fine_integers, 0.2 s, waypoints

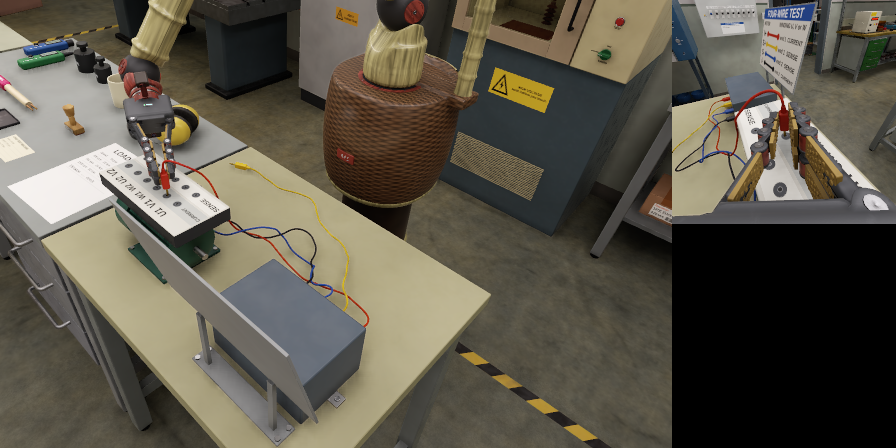R 723 -31 220, 41 86 -30, 90 -43 1, 13. Camera 1095 699 757, -60 -47 -65, -67 74 7
72330,-3129,22012,-17867,-11412,-13245,1272

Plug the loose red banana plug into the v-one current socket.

72390,-3135,21903,-17863,-11404,-13247,10
